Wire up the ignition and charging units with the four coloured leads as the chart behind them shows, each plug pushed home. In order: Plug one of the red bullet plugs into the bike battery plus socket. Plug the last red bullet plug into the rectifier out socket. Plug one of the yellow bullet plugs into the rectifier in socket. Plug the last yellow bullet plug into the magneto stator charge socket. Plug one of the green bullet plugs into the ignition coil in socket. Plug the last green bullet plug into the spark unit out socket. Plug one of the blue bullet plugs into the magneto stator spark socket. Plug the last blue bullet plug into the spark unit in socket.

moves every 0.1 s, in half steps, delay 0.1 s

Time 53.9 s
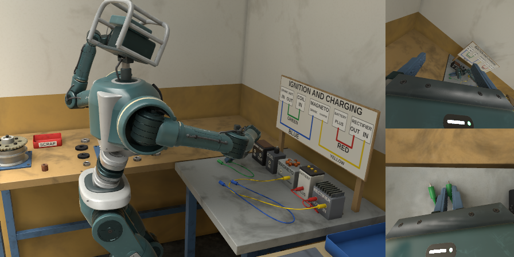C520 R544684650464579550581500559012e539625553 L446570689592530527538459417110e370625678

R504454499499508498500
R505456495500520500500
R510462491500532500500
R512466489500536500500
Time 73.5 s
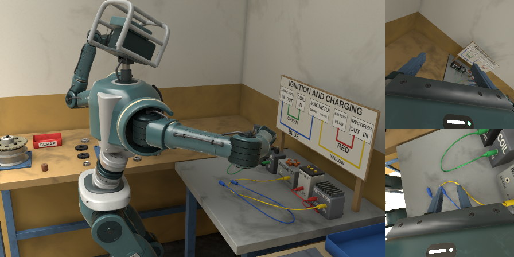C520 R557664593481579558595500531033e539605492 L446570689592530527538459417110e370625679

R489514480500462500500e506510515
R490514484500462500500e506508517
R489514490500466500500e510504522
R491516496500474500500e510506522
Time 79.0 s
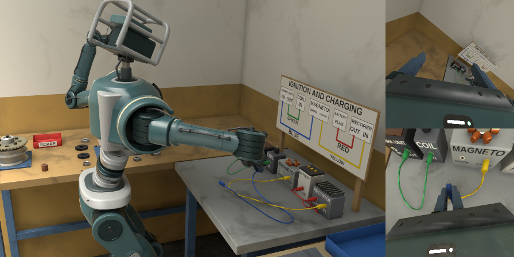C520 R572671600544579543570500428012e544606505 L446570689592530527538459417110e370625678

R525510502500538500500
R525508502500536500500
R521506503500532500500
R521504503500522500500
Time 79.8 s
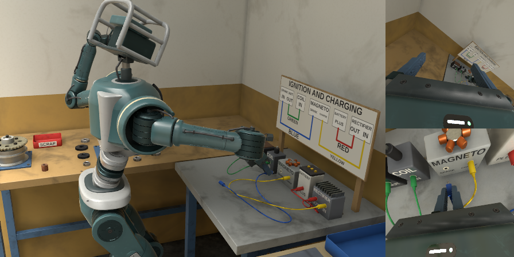C520 R582674601558579522535500406012e546610517 L446570689592530527538459417110e370625678

hold
hold
hold
R507500502
R514500505
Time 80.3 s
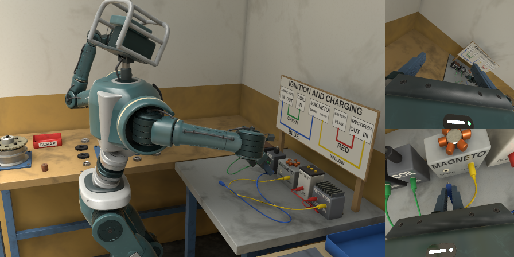C520 R583674602558579521534500406012e546610517 L446570689592530527538459417110e370625678

R518498508
R518498508499498502500
R518498506
R516500504
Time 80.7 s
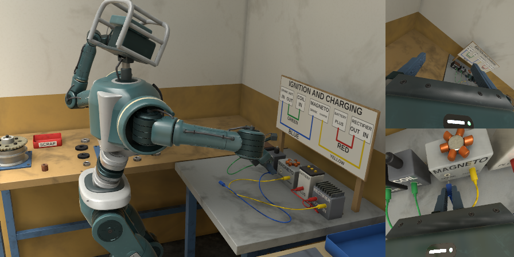C520 R586674603557579521535500406012e546610519 L446570689592530527538459417110e370625678

R516500506
R518500508
R520500507
R523500509
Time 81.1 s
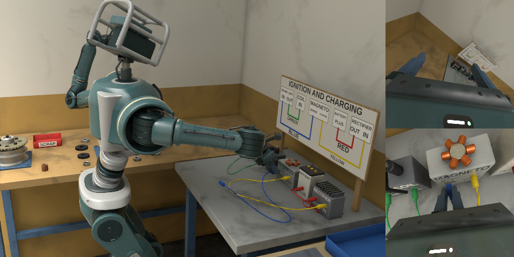C520 R589674604557579521535500406012e547610521 L446570689592530527538459417110e370625678

R525500510501500498500
R527500509
R521498509
R518496508
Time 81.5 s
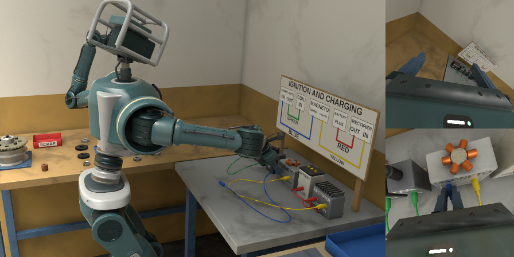C520 R592674605556580520535500406012e547610522 L445570688592529527538459417110e370625678

R512496505
R505496503e500490494
R504496501e500494500
hold
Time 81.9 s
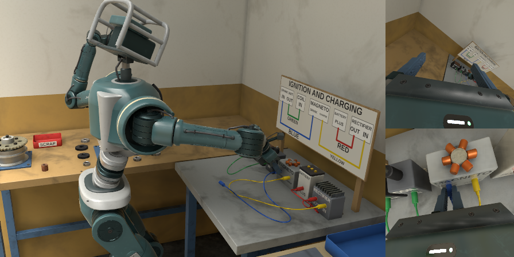C520 R592674605556580521535500406012e547609522 L446570688592530527538459417110e370625678

R505496503
hold
R505496503501500498522
R502496501
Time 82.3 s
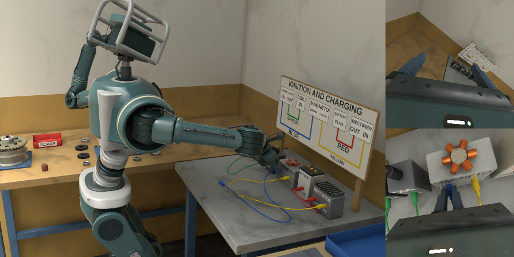C520 R592674605557580521535500406012e547609522 L446570689592530527538459417110e370625677

hold
R498498499500500500500
R498496499
R491490496
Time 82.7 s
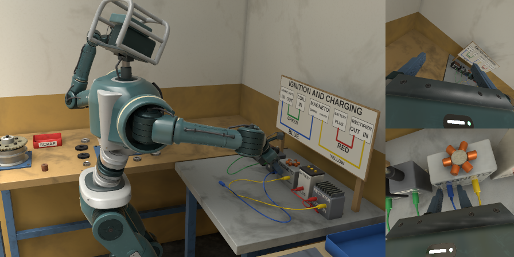C520 R592674605557579521535500406034e547609522 L446570689592530527538459417110e370625677

R479482491
R465470484500494500500
R454464481500488500500
R452466481500478500500
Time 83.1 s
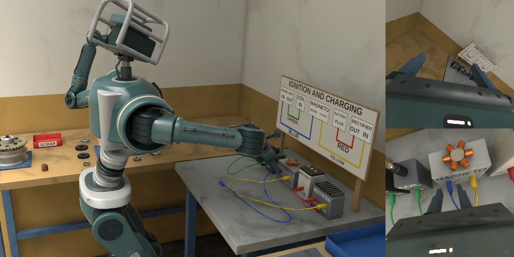C520 R589671604557579521535500406034e547607518 L446570689592530527538459417110e370625677

R456474482500468500500
R459480484500462500500
R461482483500460500500e486480448
R458486482500460500500e485480448
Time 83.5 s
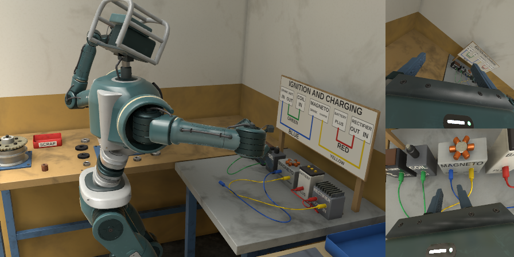C520 R578664599551579534555500416034e545604507 L446570689592530527538459417110e370625677

R456488482500462500500
R456490480500462500500
R456492480500462500500
R456494480500460500500
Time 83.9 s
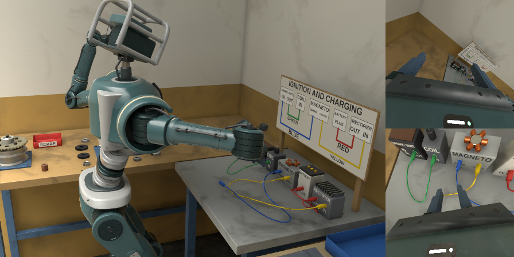C520 R570661596542579545574500432034e541601496 L446570689592530527538459417110e370625678

R456496480500460500500
R458498480500462500500
R458502480500462500500
R458506482500460500500
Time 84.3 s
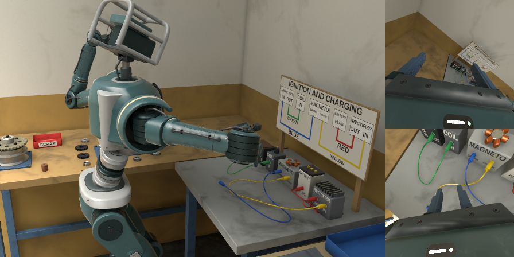C520 R560660591526579556591500459034e536599487 L446570689592530527538459417110e370625678

R458506482500460500500
R461506483500460500500e484496479
R461510483500460500500e487500483
R464512487500460500500e494504491
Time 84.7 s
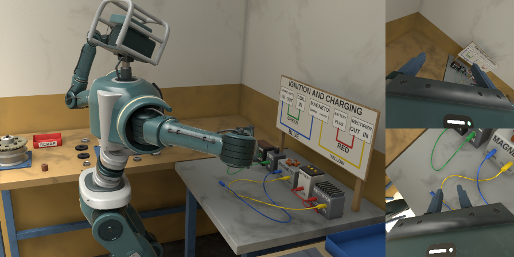C520 R551661587509579561599500486034e533599482 L446570689592530527538459417110e370625678

R466512488500462500500
R468516490500462500500
R469518492500460500500
R472516495500460500500
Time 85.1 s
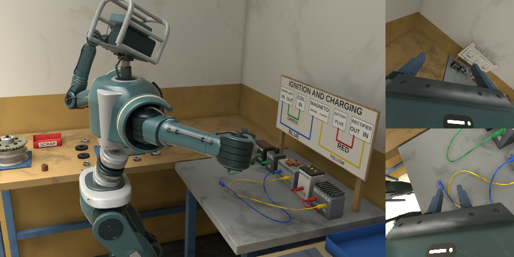C520 R544664584492579561599500514034e531600480 L446570689592530527538459417110e370625677

R474516496500460500500
R481516499500466500500
R486514502500472500500
R491510504500484500500
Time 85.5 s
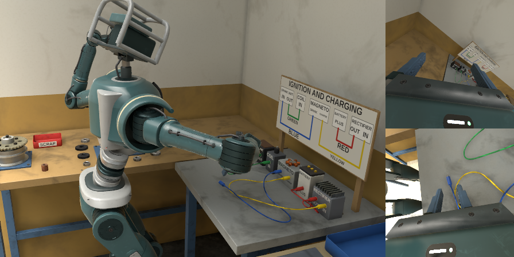C520 R539667583477579557593500538034e533603482 L446570689592530527538459417110e370625677

R495508503
R499506502499498498500
hold
R500500500500500500500
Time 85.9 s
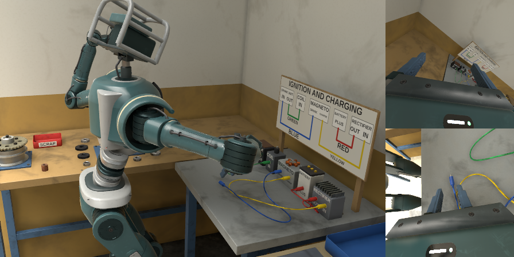C520 R537669584471579555588500547034e534605484 L446570689592530527538459417110e370625677

hold
R499504502
R497520513
R494538526
R491552535
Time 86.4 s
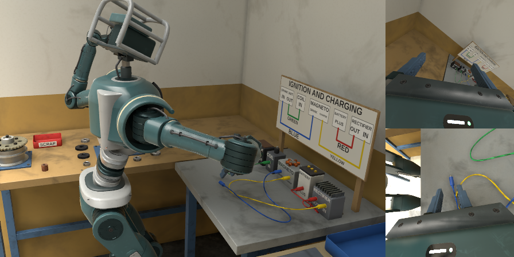C520 R537670584471579555588500547034e535605485 L446570689592530527538459417110e370625677

R487556538
R487546530
R492534518
R496522509
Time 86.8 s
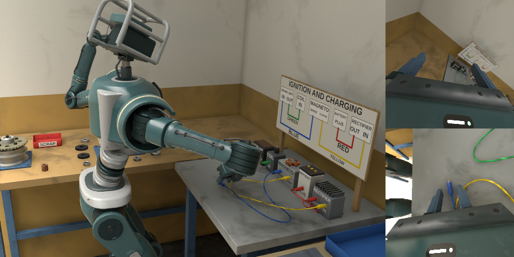C520 R535681592471579554588500547034e539611493 L446570689592530527538459417110e370625677

R499512504
R499506502
hold
hold
R499506502500500500466
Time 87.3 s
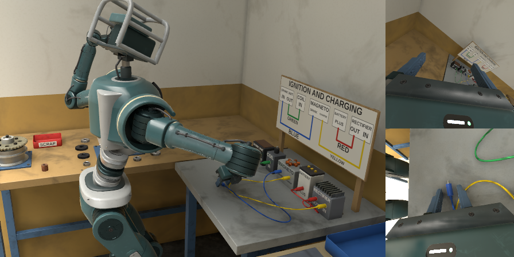C520 R534684593471579554588500547034e539612494 L446570688592530527538459417110e370625677

hold
hold
hold
hold
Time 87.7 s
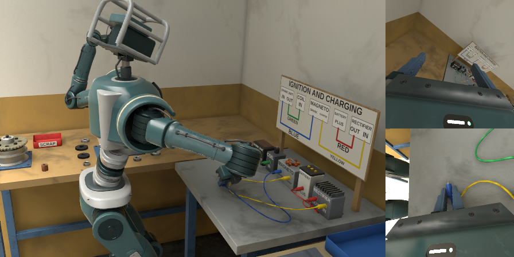C520 R534684593471579554588500547013e539612494 L446570689592530527538459417110e370625677

hold
R501492502
R501470504
R503452510500508500500
R506450515500520500500e503464495
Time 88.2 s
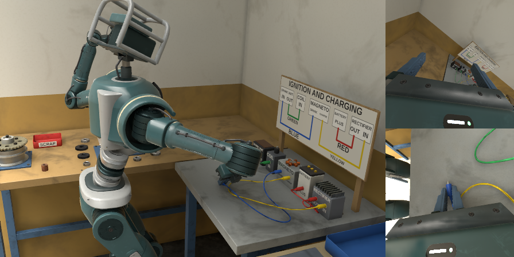C520 R534682594471579555588500547012e539611494 L446570689592530527538459417110e370625677

R510456522500532500500
R512460532500536500500
R512464538500538500500
R513470544501538502500
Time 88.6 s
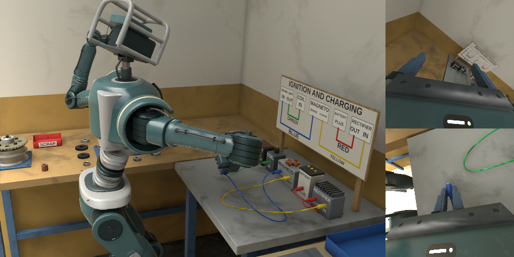C520 R536672598482579559596500529012e540604495 L446570689592530527538459417110e370625678

R516474547501540502500
R517478551500538500500
R520482555500540500500
R521486557500540500500
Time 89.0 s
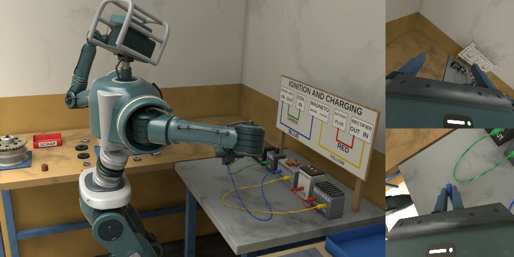C520 R539666608499579562600500502012e543600502 L446570689592530527538459417110e370625678

R521492559500540500500
R521498559500540500500
R523502558501540502500
R523504558502540499500
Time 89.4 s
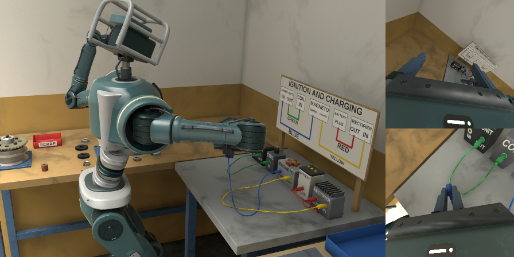C520 R543665620516579559597500474012e546602515 L446570689592530527538459417110e370625678

R523508558502538499500
R523514558500538500500e497516585
R525514556500538500500
R524516554500540500500
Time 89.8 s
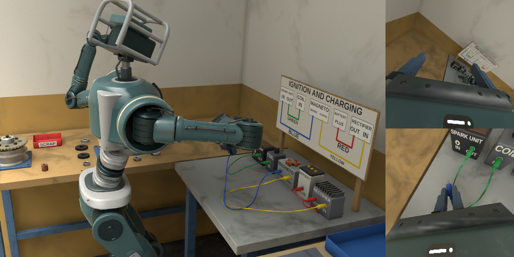C520 R548666633532579553585500448012e547607531 L446570689592530527538459417110e370625678

R525518549500540500500
R527518547500538500500
R526518543500538500500
R526518539500538500500
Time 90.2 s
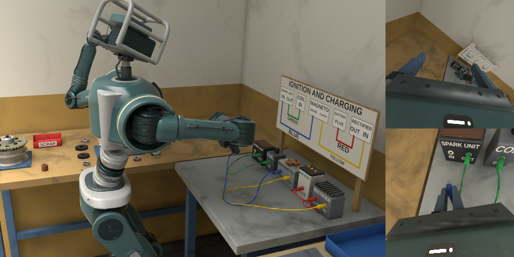C520 R553669642544579543570500428012e544611548 L446570689592530527538459417110e370625677

R527516532500538500500
R527512524499536498500
R523510519499532498500
R522506515502522499500
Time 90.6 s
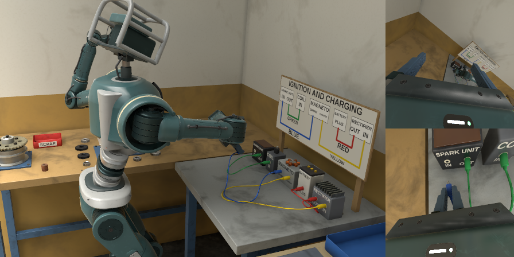C520 R559673650555579528545500411012e538615562 L446570689592530527538459417110e370625677

R519504510502514499500
R516500506
R509500504
R507500502
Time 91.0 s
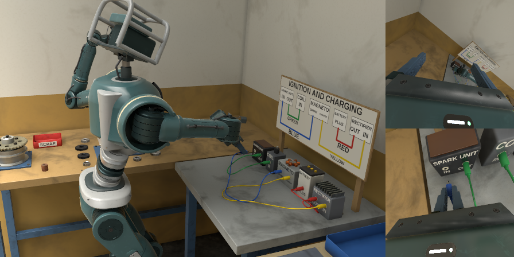C520 R563674653558578521534501406012e534616567 L446570689592530527538459417110e370625677

hold
hold
hold
R507498502498500501500
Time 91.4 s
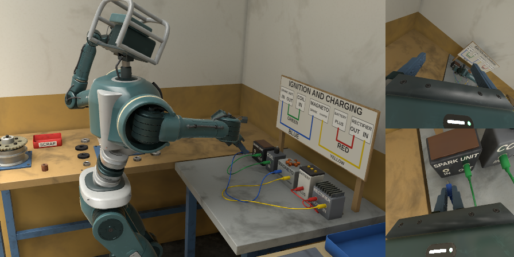C520 R564674653558578522534501406012e534616567 L446570689592530527538459417110e370625677

R516498504499500502500
R520496507499498502500
R520498507
R516498506
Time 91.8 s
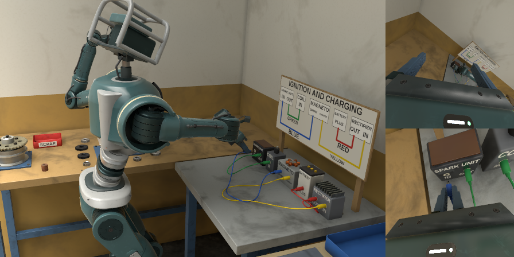C520 R567674654557579521535500406012e534616568 L446570689592530527538459417110e370625677

R512500505
R514500505501500502500
R520500505
R523500509
